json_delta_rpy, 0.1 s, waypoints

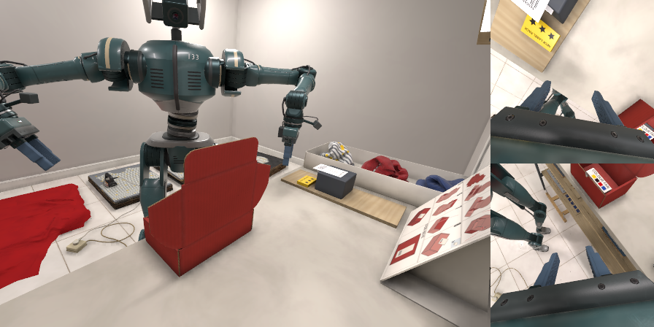R 415 -295 980, -1 58 -82, 96 24 15, 51. L 294 399 940, 0 -1 -100, 87 -49 0, 79. Base. Camera 1040 65 1223, -91 21 -37, 20 98 7

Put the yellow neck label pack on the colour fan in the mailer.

{"right": {"position": {"x": -0.2, "y": 0.0, "z": -0.4}, "rotation": {"roll": -0.4, "pitch": -0.2, "yaw": 0.1}}, "left": {"position": {"x": -17.8, "y": 46.4, "z": 2.9}, "rotation": {"roll": 0.5, "pitch": 0.2, "yaw": -9.0}, "grip": 0.78}, "base": {"forward": 0.1, "left": 0.0, "turn_left": 0.0}}
